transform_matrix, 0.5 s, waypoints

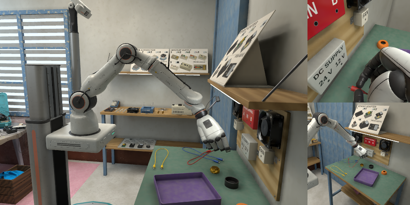R 823 -48 894, 49 24 -84, 18 -97 -17, 0, tips 23 52 155, 26 77 157, 9 64 89, -14 61 79, -31 59 72. Base. Camera 610 -1060 1297, -14 97 -18, 99 15 1
matrix: 0.853 0.184 0.489 0.823 0.070 -0.968 0.242 -0.048 0.517 -0.172 -0.838 0.894; gripper: 0.000; thumb: 0.023 0.052 0.155; index: 0.026 0.077 0.157; middle: 0.009 0.064 0.089; ring: -0.014 0.061 0.079; little: -0.031 0.059 0.072
base: 0.000 0.000 0.000

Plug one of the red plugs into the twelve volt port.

matrix: 0.835 0.009 0.550 0.830 -0.093 -0.983 0.157 -0.106 0.542 -0.182 -0.820 0.893; thumb: 0.028 0.076 0.142; index: 0.031 0.055 0.142; little: -0.030 0.059 0.073
